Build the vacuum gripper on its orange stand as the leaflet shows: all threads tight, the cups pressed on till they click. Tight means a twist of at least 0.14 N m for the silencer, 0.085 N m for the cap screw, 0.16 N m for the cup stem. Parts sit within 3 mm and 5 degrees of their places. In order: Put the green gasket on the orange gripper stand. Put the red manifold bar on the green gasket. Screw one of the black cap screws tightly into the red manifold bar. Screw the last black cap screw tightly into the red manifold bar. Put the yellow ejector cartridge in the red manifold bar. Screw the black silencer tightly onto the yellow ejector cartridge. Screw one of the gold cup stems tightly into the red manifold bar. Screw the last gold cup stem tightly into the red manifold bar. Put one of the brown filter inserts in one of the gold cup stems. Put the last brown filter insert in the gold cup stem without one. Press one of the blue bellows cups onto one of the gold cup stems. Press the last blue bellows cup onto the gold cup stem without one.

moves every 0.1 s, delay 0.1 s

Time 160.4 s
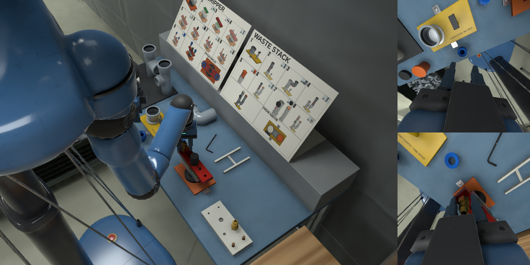C549 R487773461500600500599500516034e461714385 L441761490500600500498500400039e376715444

R500499500500442500500
R500499500500441500500
R499500500500441500500
R499500500500441500500
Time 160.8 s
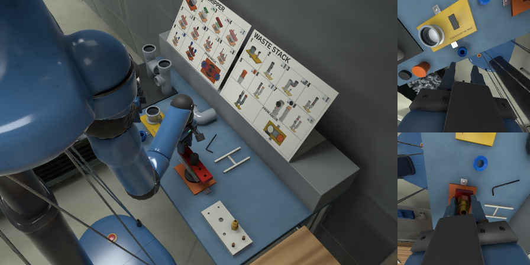C549 R487773461500600500550500587034e461714385 L441761490500600500498500400039e376715444

R500500500500441500500
R500500500500441500500
R500500500500441500473
R500499500500442500500
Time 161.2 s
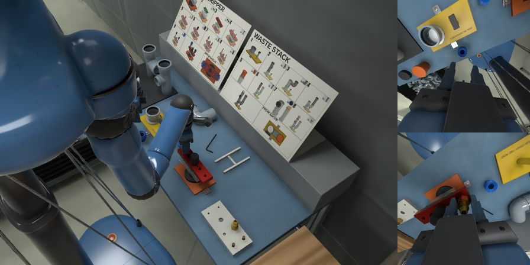C549 R487774461500600500453500588034e461714385 L441761490500600500498500400039e376715444

R500499500500455500466
R500500500500478500500
hold
R500500500
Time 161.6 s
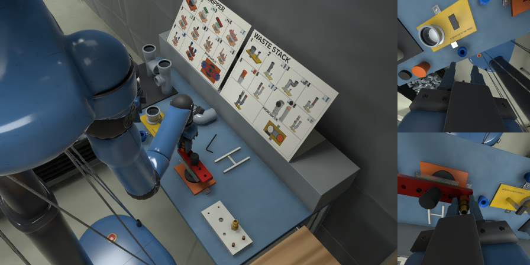C549 R487773461500600500415500553026e461713386 L441761490500600500498500400039e376715444

R500500500500514500500
R500500500500538500500
R500500500500553500500
R500500500500558500500
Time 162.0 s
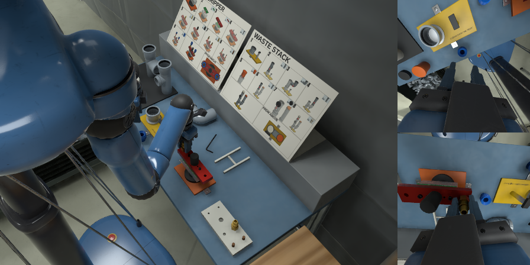C549 R487773461500600500440500580026e461714386 L441761490500600500498500400039e376715444

R500500500500559500500
R500500500500559500500
R500500500500559500500
R500500500500559500500
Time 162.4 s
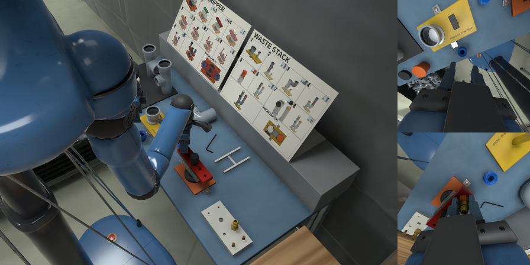C549 R487773461500600500514500599026e461714385 L441761490500600500498500400039e376715444

R500500500500559500500
R500500500500559500500
R500500501500558500500
R500500501500558500500
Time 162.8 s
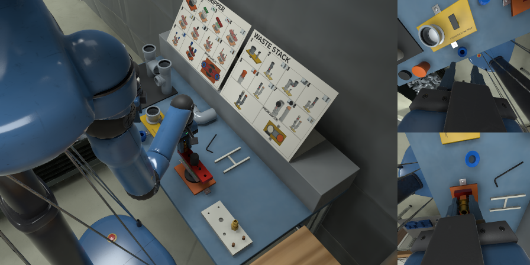C549 R487773461500600500586500551026e461714385 L441761490500600500498500400039e376715444

R500500501500559500500
R500500501500559500500
R500500501500559500500
R500500500500559500500
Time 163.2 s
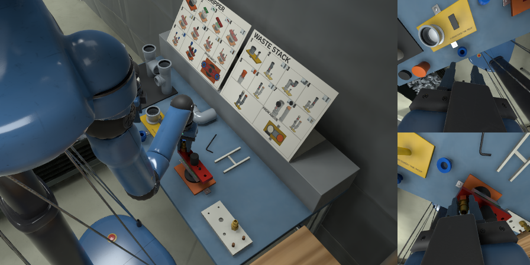C549 R487773461500600500594500465026e461714385 L441761490500600500498500400039e376715444

R500500500500559500500
R501500500499559500500
R501500500499559500500
R501500500500559500500
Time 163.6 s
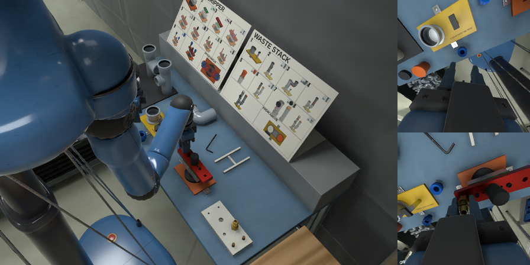C549 R487774461500600500531500405026e461714385 L441761490500600500498500400039e376715444

R501500500500559500500
R500500500500559500500
R500500500500559500500
R500500500499558500500
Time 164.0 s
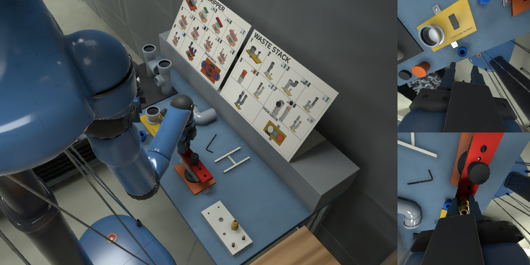C549 R487774461500600500445500417026e461714385 L441761490500600500498500400039e376715444

R500500500499558500500
R500500500500559500500
R500500500500546500514
R500500500500522500508
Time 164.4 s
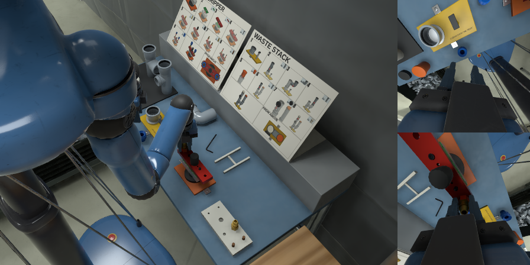C549 R487774461500600500400500491026e461714385 L441761490500600500498500400039e376715444

hold
hold
hold
hold
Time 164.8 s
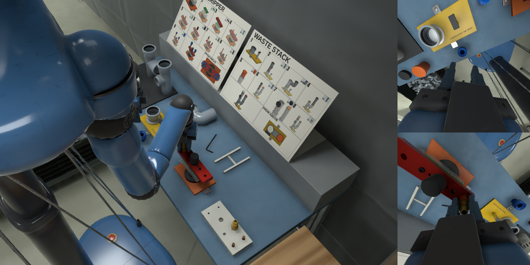C549 R487774461500600500401500510026e461714385 L441761490500600500498500400039e376715444

hold
hold
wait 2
R500500500500475500500
R500500500500450500500
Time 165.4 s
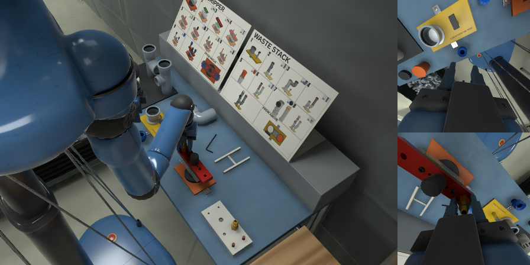C549 R487774461500600500400500495034e461714385 L441761490500600500498500400039e376715444

R500499500500442500500
R500499500500442500500
R500500500500442500500
R500500500500441500500
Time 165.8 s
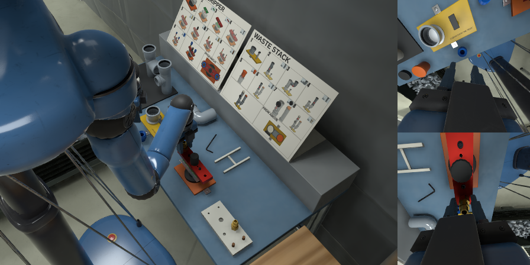C549 R487774461500600500441500419034e461714385 L441761490500600500498500400039e376715444

R500500500500441500500
R500500500500441500500
R500500499500441500500
R500499499500441500500
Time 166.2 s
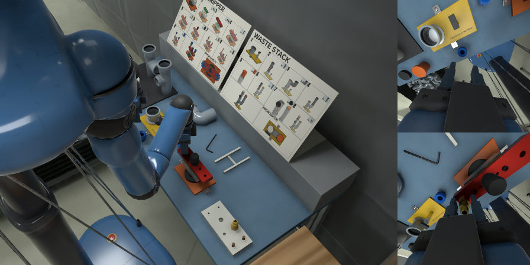C549 R487774461500600500526500404034e461714385 L441761490500600500498500400039e376715444

R500499500500442500500
R500500500500442500500
R500500500500441500500
R500500500500441500500
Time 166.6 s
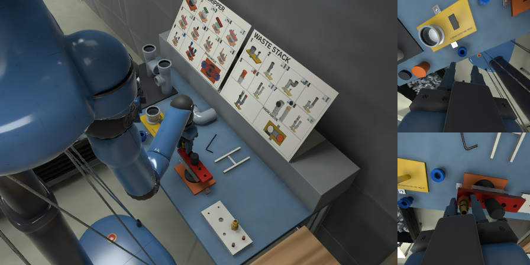C549 R487774461500600500592500460034e461714385 L441761490500600500498500400039e376715444

R500500500500441500500
R500500500500441500500
R500500500500441500500
R500499500500441500500
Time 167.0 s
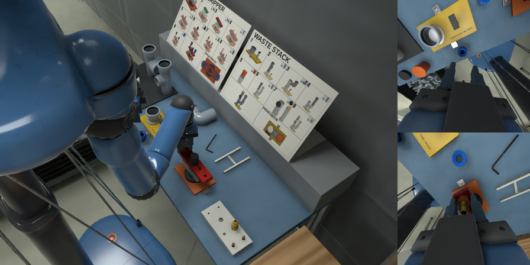C549 R487774461500600500593500537034e461714385 L441761490500600500498500400039e376715444

R500499500500441499500
R500500500500442499500
R500500500500442500500
R500500500500441500500
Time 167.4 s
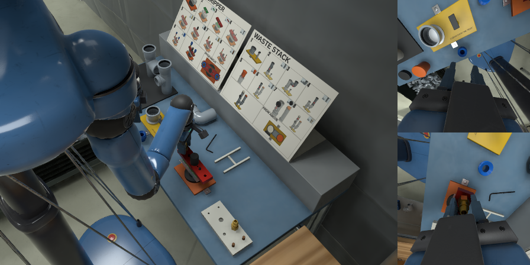C549 R487774461500600500519500598034e461714385 L441761490500600500498500400039e376715444

R500500500500441500500
R499500500500441500473
R500499500500441500500
R500499499500446500466
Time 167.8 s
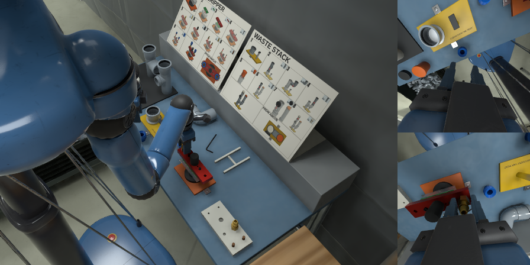C549 R487774461500600500443500582034e461714385 L441761490500600500498500400039e376715444

R500500500500466500500
R500500500
hold
R500500500500504500500
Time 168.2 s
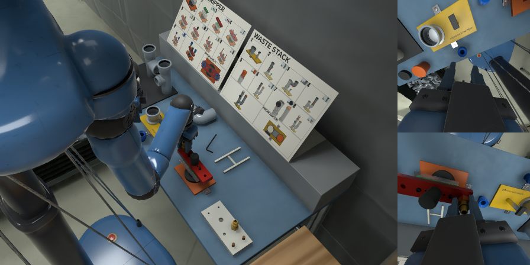C549 R487774461500600500415500553026e461714385 L441761490500600500498500400039e376715444

R500500500500525500500
R500500500500547500500
R500500500500557500500
R500500500500559500500
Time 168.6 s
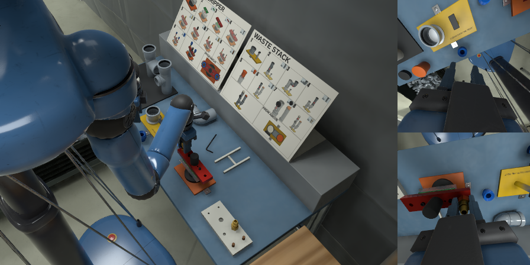C549 R487774461500600500459500591026e461714385 L441761490500600500498500400039e376715444

R500500500500559500500
R500500500500559500500
R500500500500559500500
R500500500500559500500
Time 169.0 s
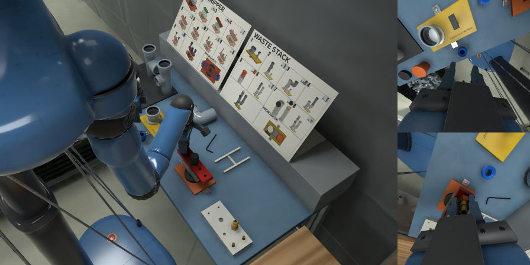C549 R487774461500600500536500593026e461714385 L441761490500600500498500400039e376715444

R500500500500559500500
R500500500500559500500
R500500500500559500500
R500500500500558500500
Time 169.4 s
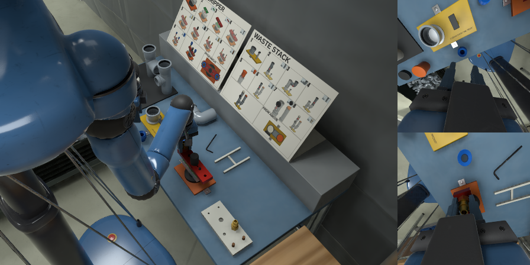C549 R487774461500600500595500530026e461714385 L441761490500600500498500400039e376715444

R500500500500558500500
R500500500500559500500
R500500500500559500500
R500500500500559500500
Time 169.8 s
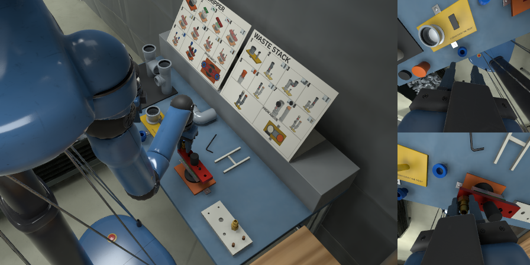C549 R487774461500600500577500436026e461714385 L441761490500600500498500400039e376715444

R500500500500559500500
R500500500500559500500
R500500500500559500500
R500500500500559500500
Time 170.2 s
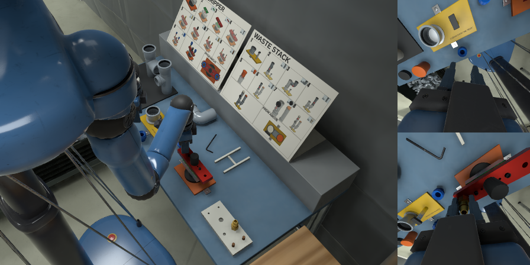C549 R487774461500600500509500400026e461714385 L441761490500600500498500400039e376715444

R500500500500559500500
R500500500500559500500
R500500500500558500500
R500500500500559500500
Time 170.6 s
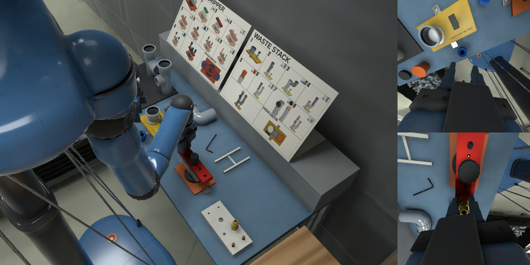C549 R487774461500600500428500431026e461714385 L441761490500600500498500400039e376715444

R500500500500559500500
R500500500500555500514
R500500500500534500508
hold
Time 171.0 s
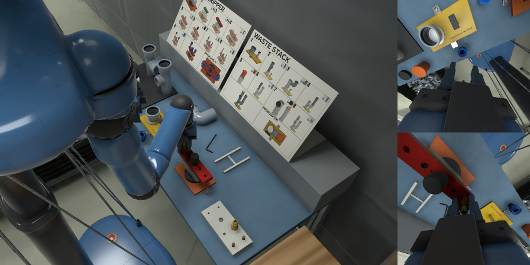C549 R487774461500600500400500506026e461714385 L441761490500600500498500400039e376715444

hold
R500500500500500500500
hold
hold
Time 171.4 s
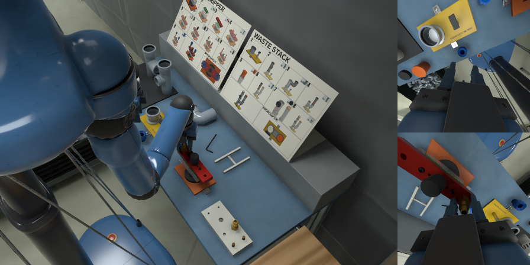C549 R487774461500600500401500510034e461714385 L441761490500600500498500400039e376715444

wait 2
R500500500500475500500
R500500500500450500500
R500500500500442500500
R500499500500442500500
